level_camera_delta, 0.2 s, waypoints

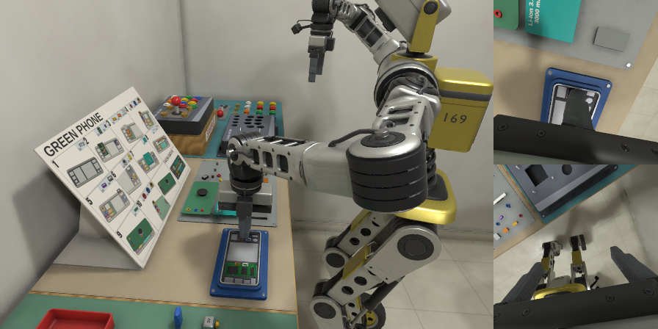R 229 225 1051, 0 100 0, 37 0 93, 110. L 4 472 560, -1 100 0, 100 1 -8, 0. Base. Camera 496, 1 47 88, 100 -2 0

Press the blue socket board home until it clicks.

R498500499500500500500 L501503499500500499500 B500500500
